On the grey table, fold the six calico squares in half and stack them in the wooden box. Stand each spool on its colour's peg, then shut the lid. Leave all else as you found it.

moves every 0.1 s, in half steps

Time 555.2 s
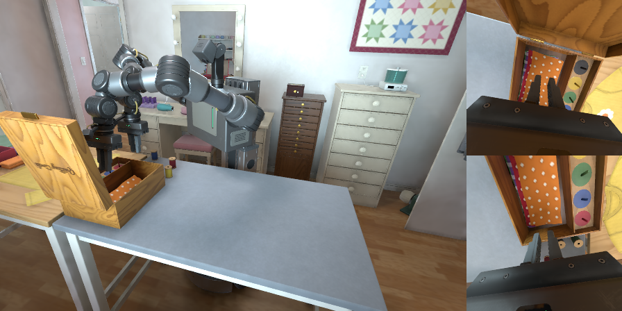C526 R402605471499600497404500527015e383520531 L391605429495598483404500526015e454526437

R511494499
hold
hold
R500500500
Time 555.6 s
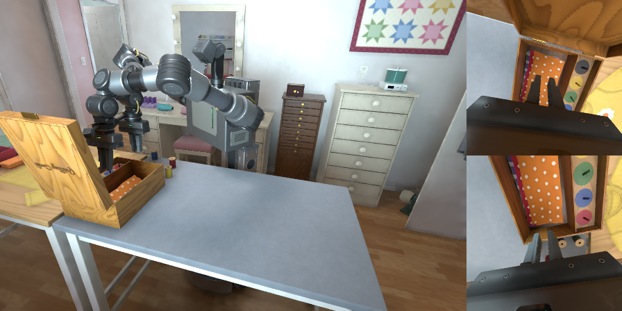C526 R403605471499600497404500527015e383519530 L392605429495598483404500526015e456525436

R500498500
R500492500e504486501 L500492500e499488504
R500478500e504472501 L500478500e499476504
R502462501e503460500 L500462500e499462504
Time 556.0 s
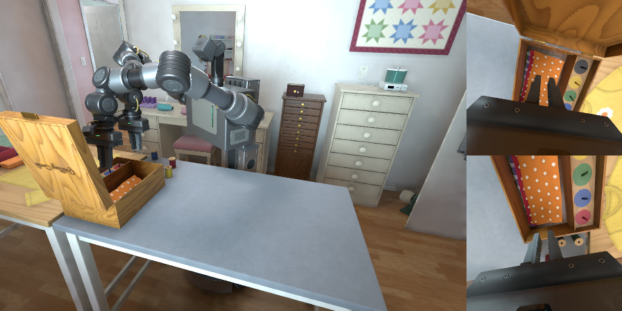C526 R403602470499600497404500527015e384517530 L392602429495598483404500526015e456523437

R502450501e502454501 L502450501e500454503
R500446500e502450501 L502446501e500450503
R500448500e502452501 L500448500e500452503
R500454500e500454500 L500454500e499456502
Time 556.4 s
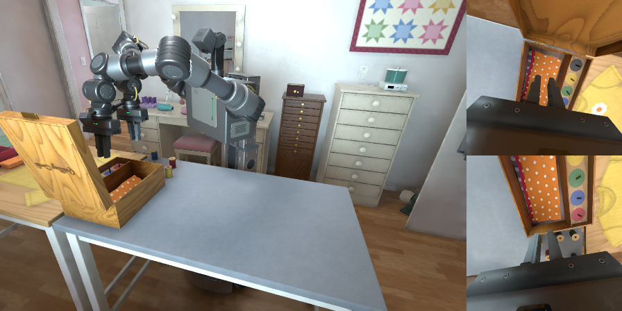C526 R403592470499600496404500527015e384507531 L392592429495598483404500526015e456513437

R500456500e500456500 L500456500e499456502
R500458500e500456500 L500458500e499458502
R500458500e500458500 L500458500e499460502
R500458500e500460500 L500458500e499460502
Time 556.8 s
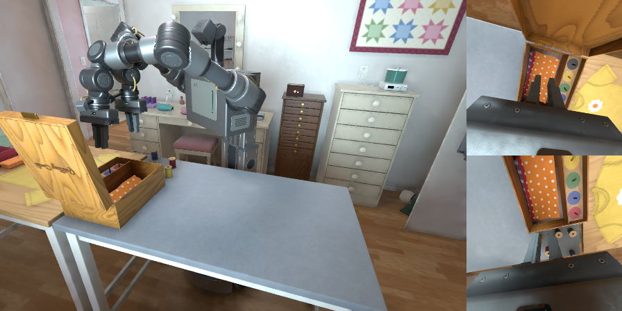C526 R403583470499600497404500527015e385499531 L392583429495598483404500526015e456505437

R500460500e498460499 L500460500e500460500
R500460500e498458499 L500458500e498458499
R500464503e497460497 L502464501e497460497
R502474501e495468496 L502474501e498470496
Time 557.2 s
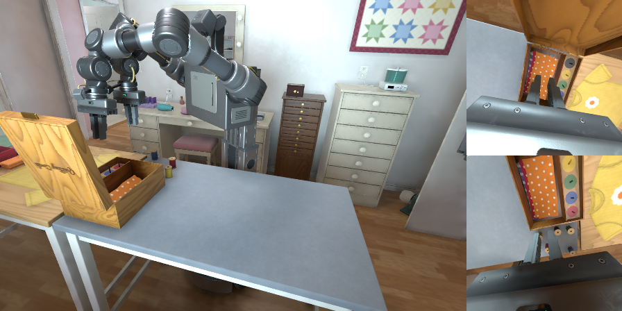C526 R403576471499600497404500527015e384490531 L392576429495598483404500526015e456496437

hold
hold
hold
hold
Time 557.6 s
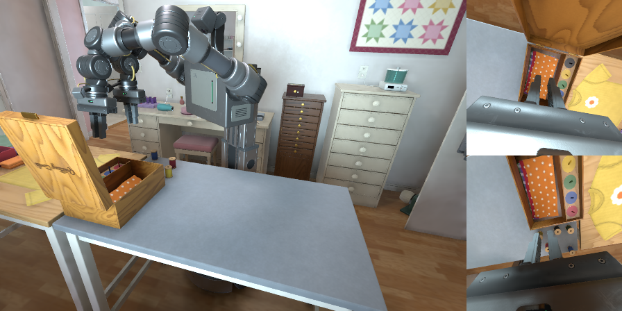C526 R403575470499600497404500527015e384489530 L392575429495598483404500526015e456495437

L500498500
hold
B499500493
L500500500 B498500479
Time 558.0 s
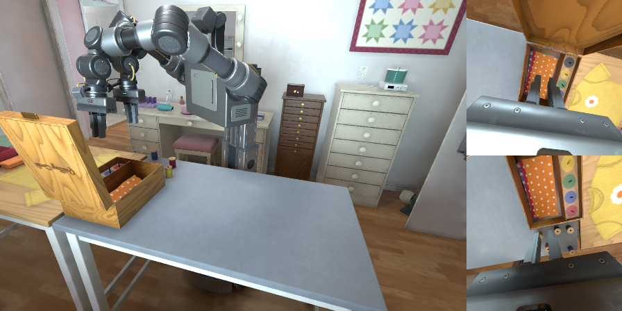C526 R403575472499600497404500528015e384489531 L390575430495598483404500528015e455495437

R498500503 L498500503 B496500462
B494500448
L496498509 B493500438
R498498506 B492500433
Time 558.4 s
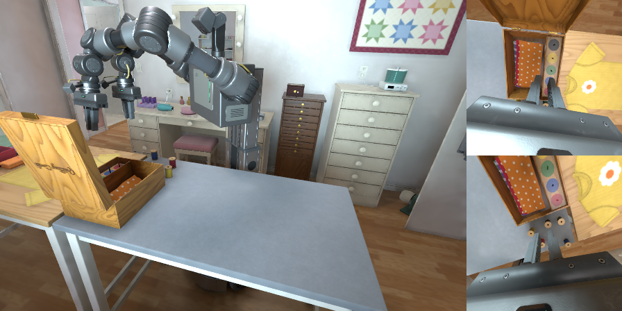C526 R392575490498600497410500543015e384489549 L373575451492598484410500543015e441495445

B492500434
B493500439
B494500449
B496500462
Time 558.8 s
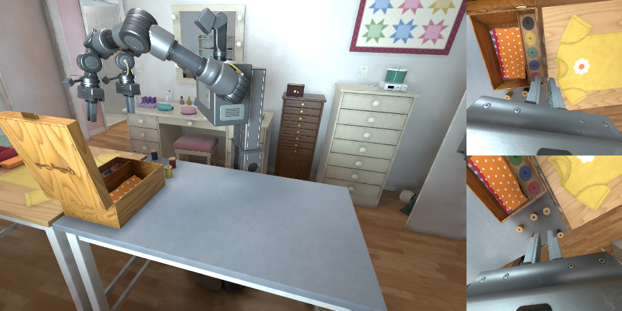C526 R386575510498600497419500558015e388489571 L361575475490598486419500558015e425495459

R501500496 L501500496 B498500479
hold
L502500492
R502500494
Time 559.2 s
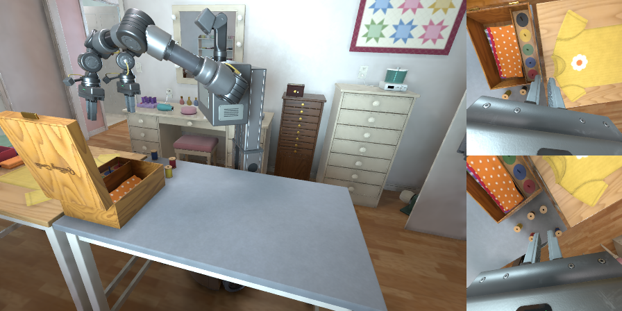C526 R385575512498600497420500560015e390489575 L359575477489598486420500560015e422495461

hold
hold
hold
hold
